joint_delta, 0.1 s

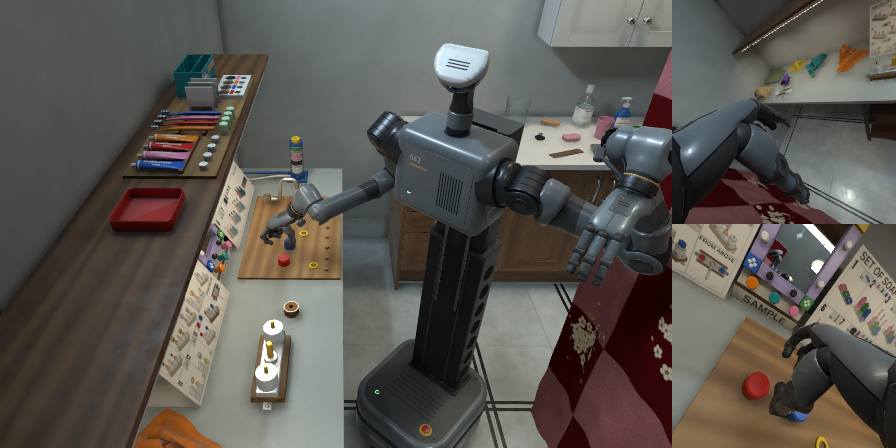R joints -40 15 8 128 -9 -67 55, 297 -471 82, 1 1 -100, 55 -84 0, 24, tips 17 18 108, 26 74 109, 6 44 75, -13 40 67. L joints -24 68 89 135 107 -114 23, 266 441 545, 0 0 -100, -100 0 0, 96, tips 17 13 122, 29 -106 123, 6 -107 125, -18 -107 121. Torso joints 775. Base. Camera 1124 593 1158, -58 -56 -60, -69 72 0

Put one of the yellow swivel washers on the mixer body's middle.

R433473522503487537539501t500500500i500500500m500500499r500500500 L500498500502500500500500 T501 B500500500
